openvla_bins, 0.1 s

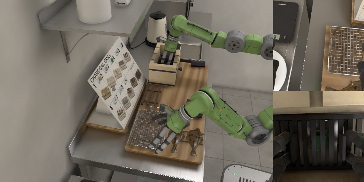R 175 -178 1559, -19 73 65, 24 -61 76, 81, tips 18 -49 147, 18 48 147, -18 48 147, -18 -49 147. L 78 169 1032, -62 55 57, 16 -62 77, 126, tips 18 74 147, 18 -74 147, -18 -74 147, -18 74 147. Base. Camera 1866, -2 -78 -62

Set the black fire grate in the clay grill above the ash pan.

128 128 128 128 128 128 172 128 127 128 128 130 128 128 130 128 128 126 128 128 128 128 128 128 128 255 128 128 128 128 128 128 128 128 128 128 128 128 128 128 128
